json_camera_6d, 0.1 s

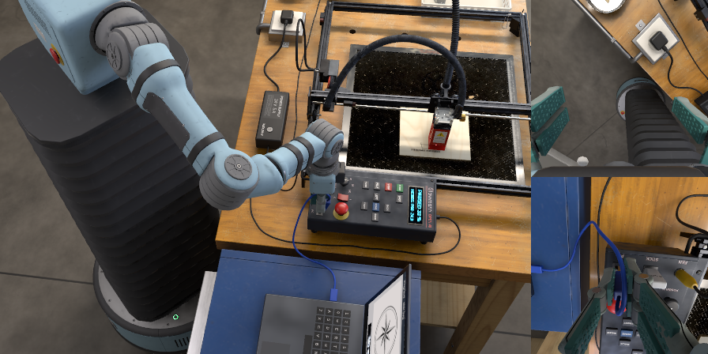R 123 57 1438, 4 57 82, 5 -82 57, 11. L -61 -628 1725, 5 57 82, 59 64 -48, 120. Camera 2184, -5 -57 -82
{"right": {"position": [0.123, 0.057, 1.438], "rotation": [-0.998, -0.013, 0.061, 0.046, -0.820, 0.571], "gripper": 0.011}, "left": {"position": [-0.061, -0.628, 1.725], "rotation": [0.802, -0.512, 0.307, 0.595, 0.645, -0.480], "gripper": 0.120}}

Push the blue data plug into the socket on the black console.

{"right": {"position": [0.123, 0.058, 1.437], "rotation": [-0.928, 0.319, -0.195, -0.373, -0.765, 0.526], "gripper": 0.000}, "left": {"position": [-0.061, -0.628, 1.725], "rotation": [0.802, -0.512, 0.307, 0.595, 0.645, -0.480], "gripper": 0.120}}
